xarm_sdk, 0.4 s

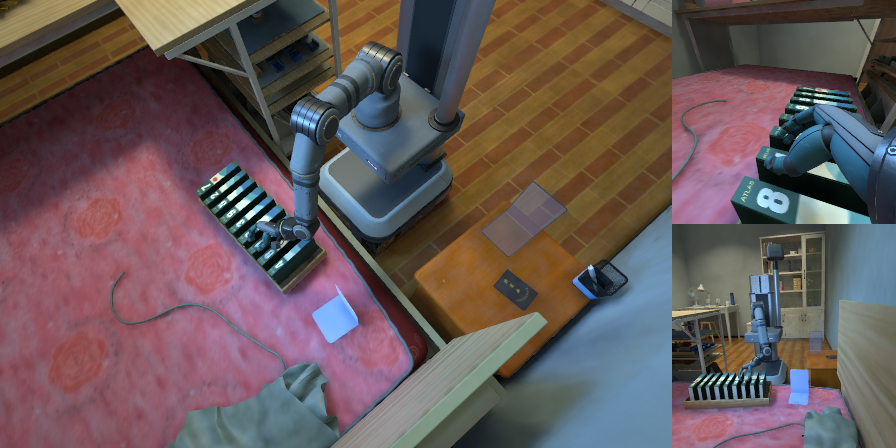R 581 15 162, 70 -5 -71, 1 -100 7, 30, tips 13 18 104, 17 61 105, 3 61 105. Base. Camera 555 509 1135, -20 -35 -92, -77 64 -8
arm.set_servo_cartesian([581.2, 15.1, 161.6, 174.0, -44.4, 4.6])
arm.set_gripper_position(316)
arm.move_thumb(13.0, 18.1, 104.4)
arm.move_index(17.4, 60.6, 105.2)
arm.move_middle(3.5, 60.9, 105.0)
base.move(0.0, 0.0, 0.0)

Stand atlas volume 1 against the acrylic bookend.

arm.set_servo_cartesian([596.4, 15.4, 135.2, 174.0, -44.4, 4.6])
arm.set_gripper_position(335)
arm.move_thumb(13.0, 17.1, 104.4)
arm.move_index(17.4, 61.1, 105.2)
arm.move_middle(3.5, 61.8, 105.0)
